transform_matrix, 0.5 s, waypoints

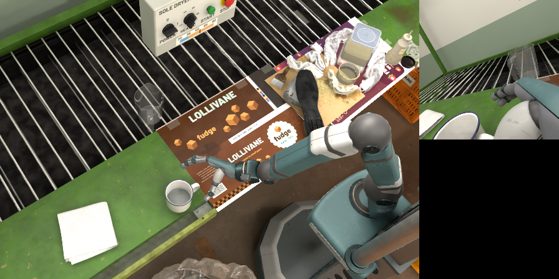R 423 445 81, 5 91 -42, 100 -5 0, 96, tips 16 -19 119, 21 112 121, 4 113 122. Camera 35 803 1389, 33 -33 -89, -59 -80 8
matrix: 0.021 0.999 0.050 0.423 0.421 -0.054 0.905 0.445 0.907 0.002 -0.422 0.081; gripper: 0.096; thumb: 0.016 -0.019 0.119; index: 0.021 0.112 0.121; middle: 0.004 0.113 0.122

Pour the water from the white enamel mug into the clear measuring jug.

matrix: 0.004 1.000 0.011 0.425 0.423 -0.011 0.906 0.481 0.906 0.001 -0.423 0.061; thumb: 0.015 -0.019 0.119; index: 0.022 0.112 0.121; middle: 0.004 0.113 0.121
